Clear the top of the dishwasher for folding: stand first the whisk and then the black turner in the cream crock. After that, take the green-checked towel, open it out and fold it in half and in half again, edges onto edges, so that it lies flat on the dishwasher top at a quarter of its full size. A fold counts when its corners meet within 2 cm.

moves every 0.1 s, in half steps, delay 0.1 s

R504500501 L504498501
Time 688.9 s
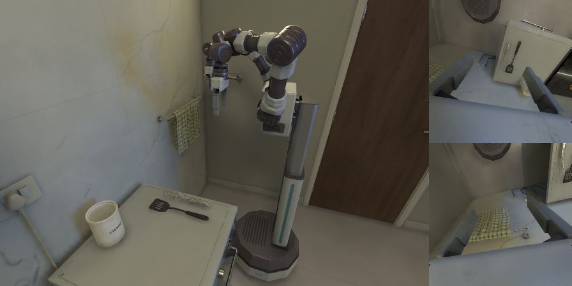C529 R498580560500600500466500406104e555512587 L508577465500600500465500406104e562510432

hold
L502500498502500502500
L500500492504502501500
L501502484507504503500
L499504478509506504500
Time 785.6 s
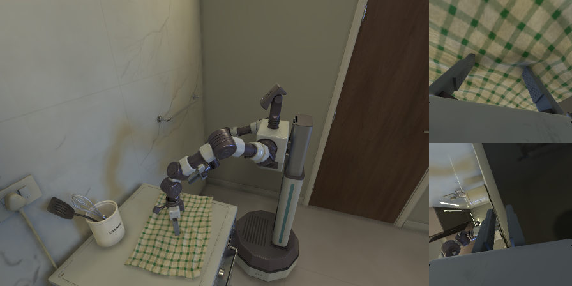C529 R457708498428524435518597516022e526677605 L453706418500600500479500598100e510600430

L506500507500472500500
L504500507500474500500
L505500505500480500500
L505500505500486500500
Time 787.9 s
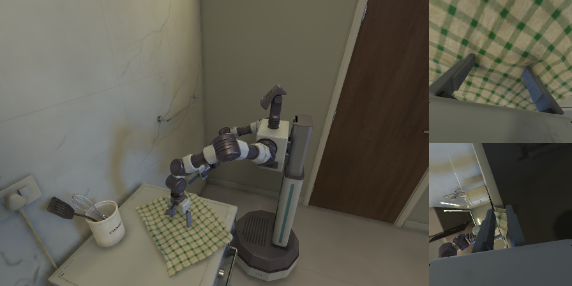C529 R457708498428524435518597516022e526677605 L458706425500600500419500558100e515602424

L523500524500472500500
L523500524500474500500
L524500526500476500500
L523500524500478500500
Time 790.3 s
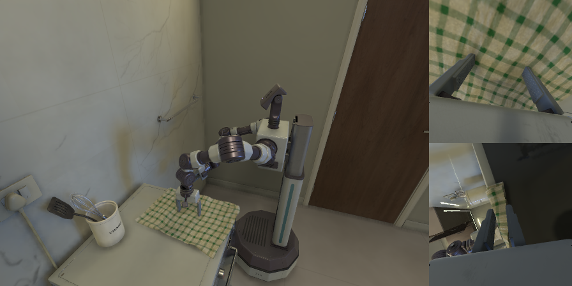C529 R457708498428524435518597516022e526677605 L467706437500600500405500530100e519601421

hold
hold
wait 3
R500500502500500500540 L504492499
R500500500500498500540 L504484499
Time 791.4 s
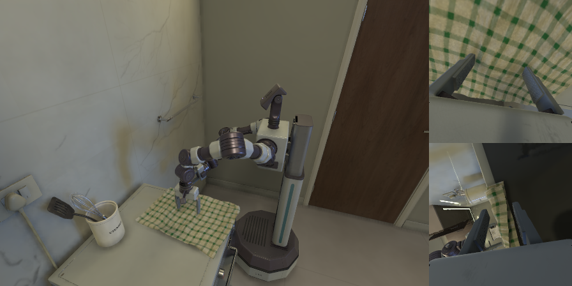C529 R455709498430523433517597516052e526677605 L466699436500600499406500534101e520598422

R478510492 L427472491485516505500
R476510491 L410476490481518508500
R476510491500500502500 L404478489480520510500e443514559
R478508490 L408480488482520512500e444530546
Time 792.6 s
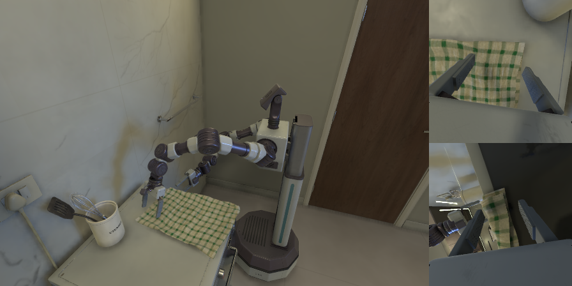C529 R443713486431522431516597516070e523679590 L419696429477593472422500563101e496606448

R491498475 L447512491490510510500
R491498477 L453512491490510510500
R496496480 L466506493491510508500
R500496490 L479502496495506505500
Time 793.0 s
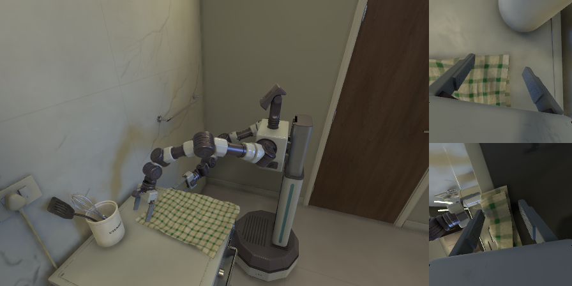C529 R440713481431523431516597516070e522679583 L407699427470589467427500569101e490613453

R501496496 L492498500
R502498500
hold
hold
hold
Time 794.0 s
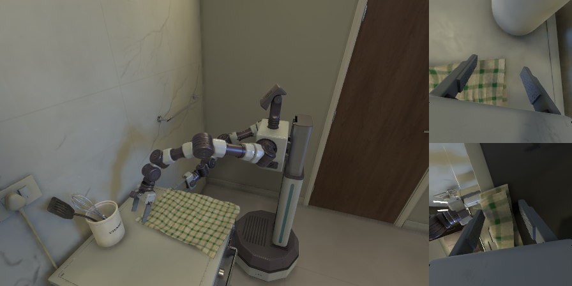C529 R440713480431523431516597516070e522679581 L405700426468588466429501570086e489616455

L504508501500500502462
L502508502
L502510502
L502510502
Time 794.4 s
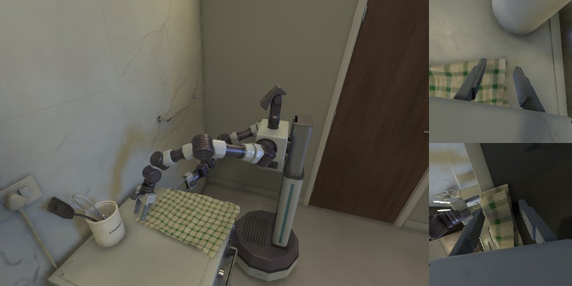C529 R440713480431523431516597516070e522679581 L405703426467588466429500570050e489617454

L504510499
L504508499
L504508501
L502508502
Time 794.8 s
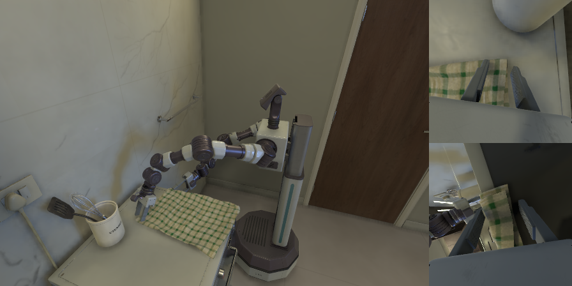C529 R440713480431523432516597516070e522679581 L405705426467588466429500570044e488618454

L502508502
L502508500
L502508500
L504496501
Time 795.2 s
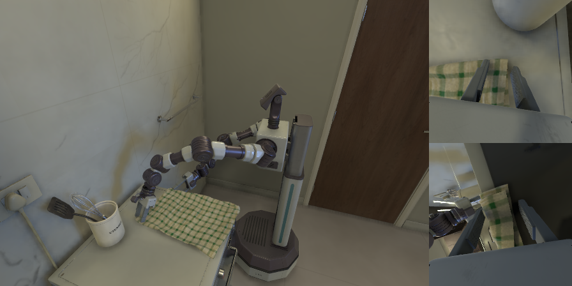C529 R440713480431522431516597516070e522679581 L405707426467588466429500570044e488620454

hold
hold
hold
hold
hold
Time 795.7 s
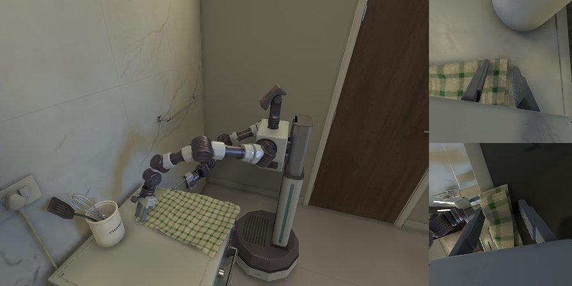C529 R440713480431523431516597516070e522679581 L405707426467588466429500570044e488619454

L504498501500500500460
L506498499500498500460
L509498496500498500460
L511498494
L511498494
L505498497500500500460
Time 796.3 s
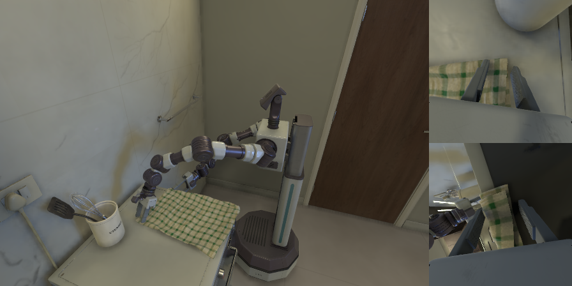C529 R440713480431523431516597516070e522679581 L406707425468588466428500569042e488619453

L502496500500500502490
L502498502500502502473
hold
L504498499500500500500
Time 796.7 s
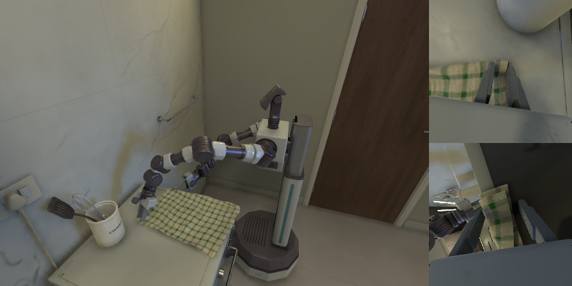C529 R440713480431523431516597516070e522679581 L406707425467588467428500570025e489619452

L502500500
hold
L502500502
hold
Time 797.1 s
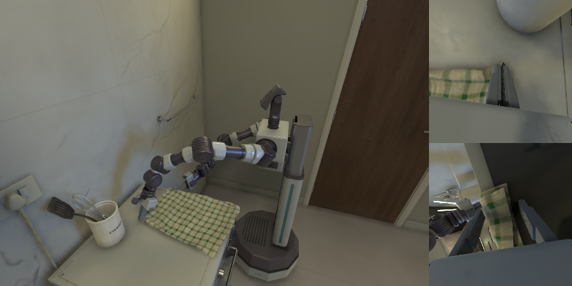C529 R440713480431523431516597516070e522679581 L406708425467588467428500570003e488619452

hold
hold
hold
hold
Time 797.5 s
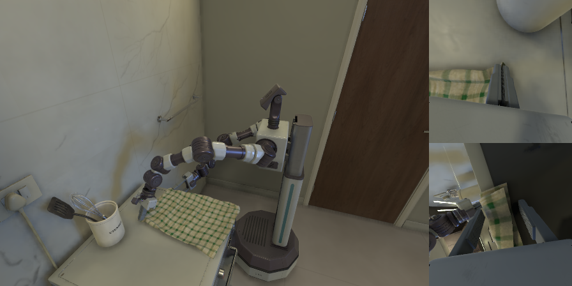C529 R440713480431523431516597516070e522679581 L406708425467588467428500570002e488619452

hold
hold
R502486502500500500460
R502474502500500500460 L506498501
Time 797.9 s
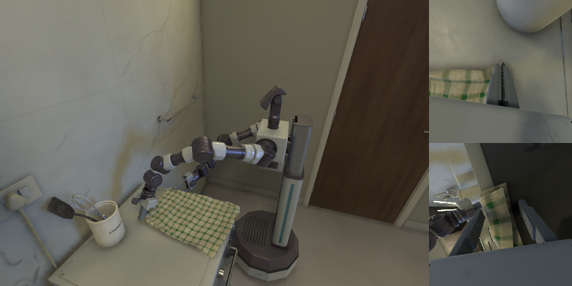C529 R440713480431523431516597516070e522679581 L406708425467588467428500570002e488619452

R505470503500500500460 L506494501
R505472503500500500460 L504492499
R505474505500500500460 L502488500
R507478507500500500460 L502484502
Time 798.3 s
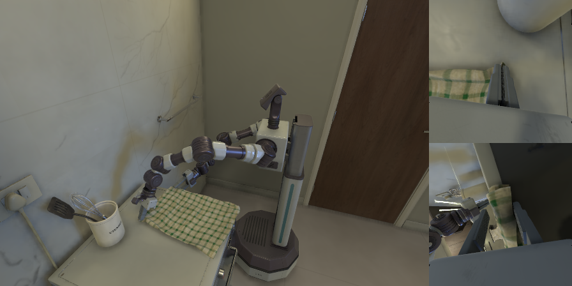C529 R440708480431523432516597516044e521676583 L406707424467588467428500570002e489619452

R506484507500500500465 L504480501
R503488505 L504480501
R505492503 L504484501
L502488502
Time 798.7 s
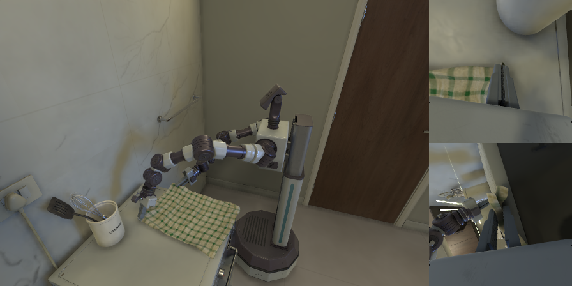C529 R440705481431523432516597516012e521674585 L406704424467588467428500570002e489617452

L502492502
hold
hold
hold
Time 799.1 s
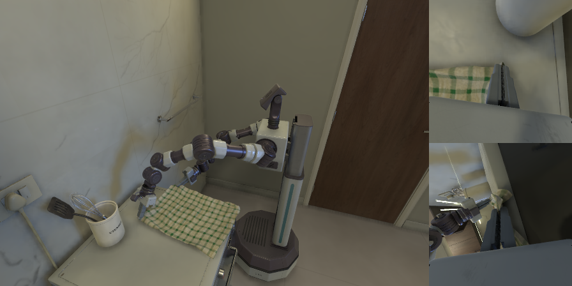C529 R441704481431523432516597516004e521674585 L406703424467588467428500570002e489616452

hold
hold
R508490498504498507500 L510490498
R516480497509494514500 L517482494500500502500
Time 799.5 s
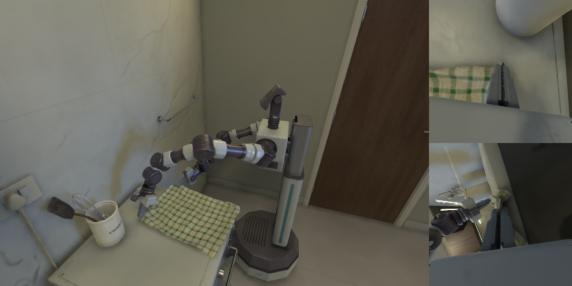C529 R441704481431523432516597516004e521674585 L406703424467588467428500570002e489616452

R525468493517492523500 L529472490501500504500
R532462489523490530500 L534466487501500504500
R536458486525488534500 L536462484503500505500
R534458489525488534500e491458504 L536462484503500505500
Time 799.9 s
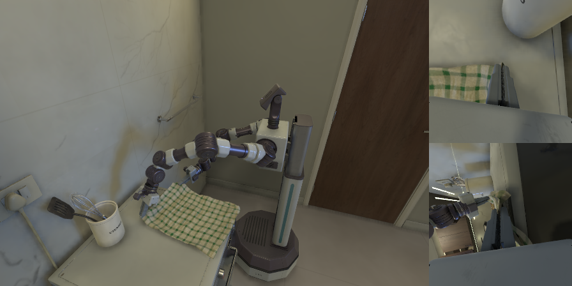C529 R445699479431520430500596527004e520670587 L410698422465588467428498570002e494610447

R534460489523488534500e490454500 L536462486503500504500
R534462489523488532500 L534464487501500504500
R529468490520490527500 L527472490501500504500
R521476494514492520500 L519480494
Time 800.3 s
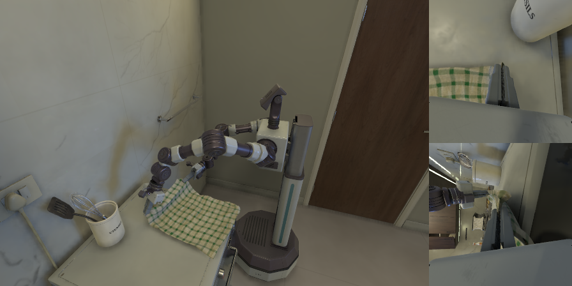C529 R452691477433516428475587543004e518660588 L417691419462587469429494570002e503603438

R512488498506496511500 L511488496
hold
R502498502500500502500
L502496502500500502500
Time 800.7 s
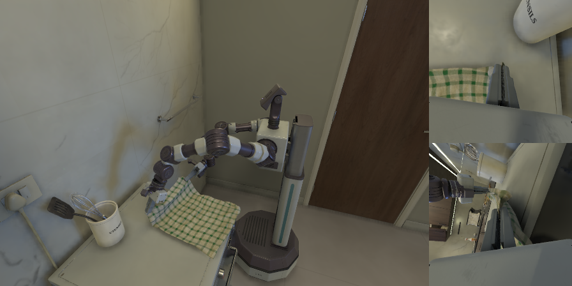C529 R454688476434515426466581547004e517657588 L419688418461587469429493570002e505601436

hold
hold
hold
R513486495506496509500 L515486495502500502500
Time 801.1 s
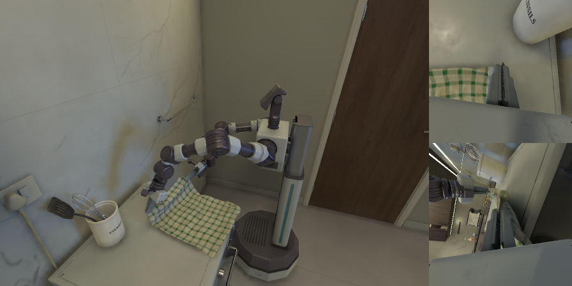C529 R454688476434515427465581547004e517657588 L419688418461587469429492570002e506601436

R528470488512492520500 L530472488
R545454479519488531500 L547456480503500505500
R552446475522486536500 L556446474503500505500
R554442473523484540500 L558444474503500505500
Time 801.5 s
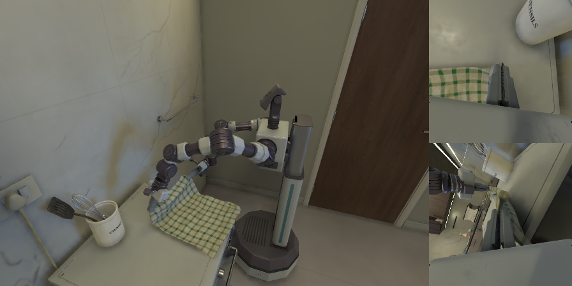C529 R459683473436513424453572552004e517652587 L424683415459586470429490569002e512598430

R554442473523484540500e500440480 L556446474503500505500
R554444475523484540500e501438484 L556448474504500507500
R554446475523482540500e504438481 L557450472504500507500
R554454475521482543500 L557454472506500509500
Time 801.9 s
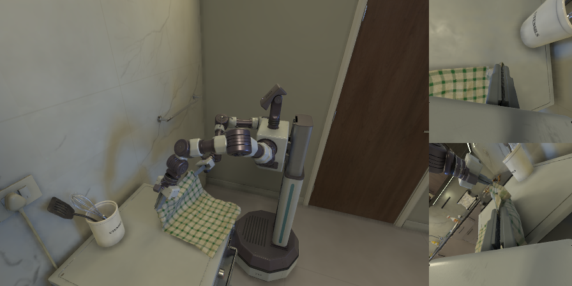C529 R470671467442508419430546555004e517639585 L436672409454585473430484569002e528594420

R554460475519482543500 L557458472506498511500
R552464475519484541500 L556466474507498513500
R552472475519482541500e504474481 L556474474507500513500
R550496475518482537500e498506490 L554498475507500513500
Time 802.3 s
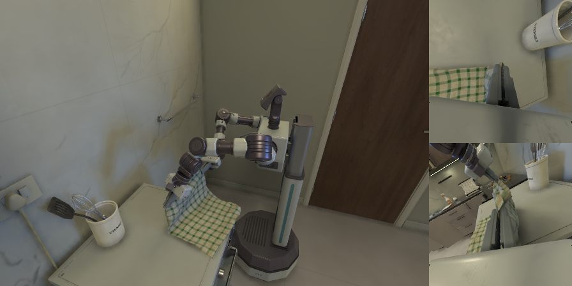C529 R481662461450505413414514550004e518629581 L448663403448582476431475568002e545595410

R548522478517482533500e494532491 L550524475507500515500
R548540478516482529500e491552498 L547542478507500515500
R550546477516480529500e493556493 L548548478507500515500
R551548479516480529500e496550489 L549550480509500514500
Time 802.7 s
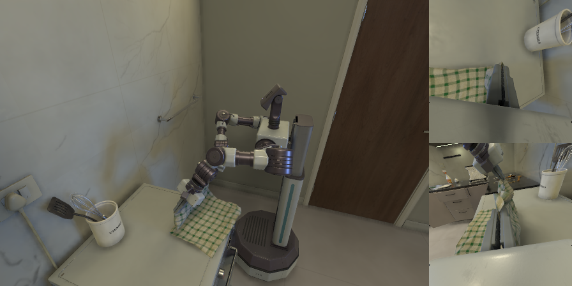C529 R491666456461505408409486538004e517634579 L458667397439577481434465567002e562604401

R549546480516482529500e496546491 L549548480509500514500
R541540483515484523500e497546496 L543542483507500513500
R530528488512488518500e497536496 L532530487504500511500
R515516495506494511500 L519516494503500505500
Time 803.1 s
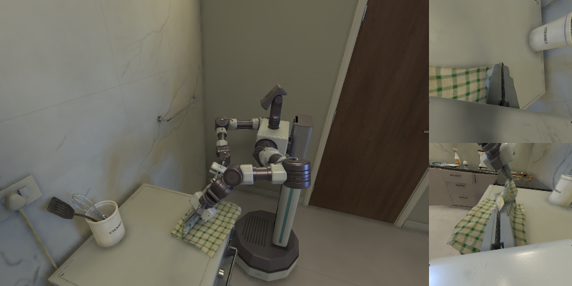C529 R501676451472509404410464523004e516644578 L468678393431571485438454564002e577614397

hold
R502500502
hold
hold
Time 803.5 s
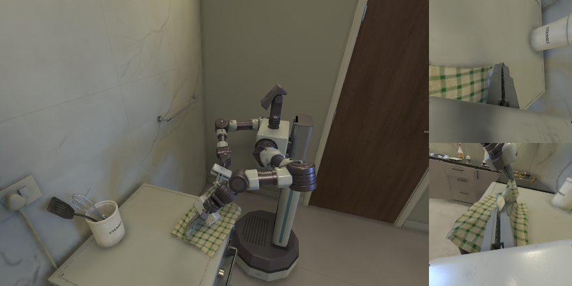C529 R502678450474511404411460520004e516647578 L470680392430570486440452564002e580615396

hold
L502496500
hold
hold
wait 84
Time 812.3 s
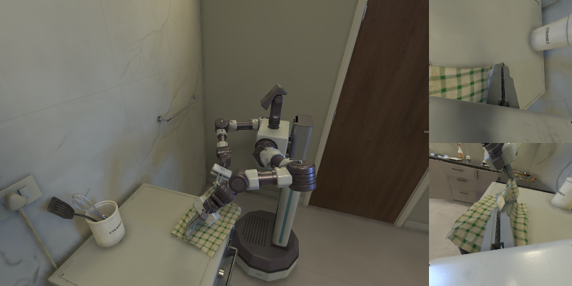C529 R502678450474511404411460520004e516647578 L470680392430570486439452564002e580615396

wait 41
R510506498502496508500e499510496 L507506496501500504500e498502500
R519514494505494515500e501520494 L515514493504500507500e520520498
R529526490509492523500e500532492 L526524488504500511500e538534496
R534532487510490529500e502538489 L532530487505500513500e544540497
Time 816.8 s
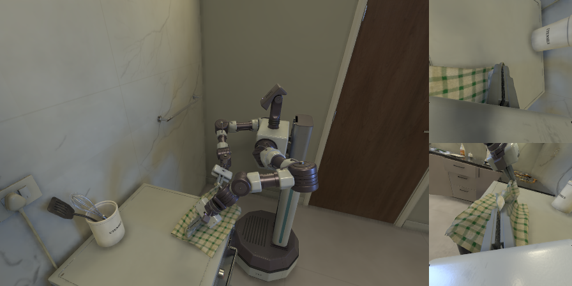C529 R504680449476511404413453516004e516649578 L471682391428568487441449563002e582616396

R536534484511488532500e503536485 L534534487507500513500e542542497
R536536484511488532500 L534536487507500513500
R534534487510488531500 L532534487507500513500
R532532487511488532500e502514481 L532532487506500511500
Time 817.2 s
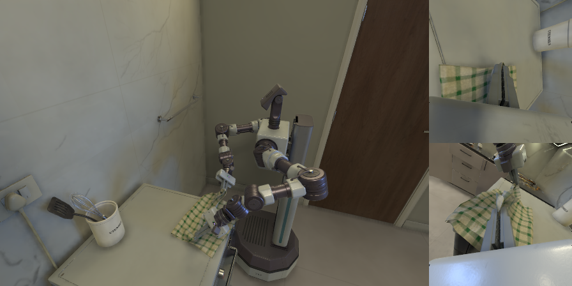C529 R511688446481514403425434505004e517656575 L478690387422561490446441560002e593625396

R528528488511488532500e503522487 L528528488504500511500
R525524491508490531500 L523522491504500511500
R521520494508490531500 L521520492504500509500
R521520494508488531500 L521520492506500509500
